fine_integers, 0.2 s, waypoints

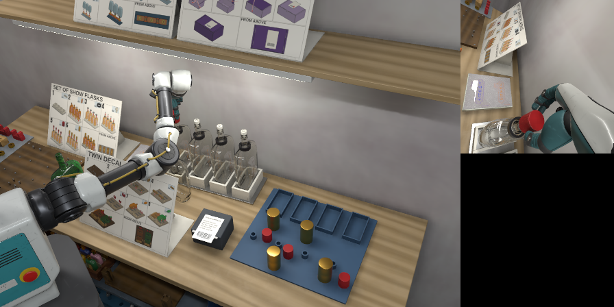R 436 -690 312, 0 0 -100, 100 -4 0, 39, tips 15 20 124, 24 73 126, 6 73 126, -10 40 66, -22 39 59. Base. Camera -962 -173 1328, 67 -36 -65, -53 -85 -8
43582,-69003,31235,22622,21769,-5,3860,1503,1960,12441,2353,7330,12592,636,7312,12568,-979,4004,6585,-2158,3887,5937,0,0,0

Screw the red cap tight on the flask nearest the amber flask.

43622,-69098,31203,22626,21769,-1,2949,1503,2399,12440,2352,6650,12590,636,6720,12567,-990,4018,6518,-2110,3919,5943,16,12,3
